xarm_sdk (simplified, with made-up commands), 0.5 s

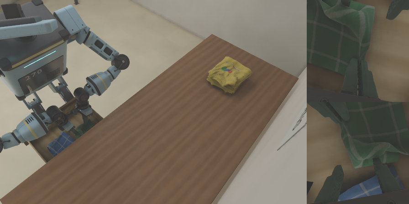R 320 -48 698, 10 22 -97, 100 -3 9, 50. L 314 44 683, 17 -22 -96, -99 -3 -16, 4. Base. Camera 1114 -264 1903, -39 47 -79, 74 67 4
right.set_servo_cartesian([319.9, -48.0, 698.2, 174.5, -12.7, 89.4])
right.set_gripper_position(390)
left.set_servo_cartesian([314.4, 44.3, 683.1, -170.3, -12.7, -90.4])
left.set_gripper_position(29)
base.move(0.0, 0.0, 0.0)

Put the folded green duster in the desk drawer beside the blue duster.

right.set_servo_cartesian([321.6, -43.9, 718.3, 175.3, -22.4, 89.5])
right.set_gripper_position(325)
left.set_servo_cartesian([314.5, 44.1, 683.2, -170.3, -12.7, -90.4])
left.set_gripper_position(0)
base.move(0.0, 0.3, 0.0)
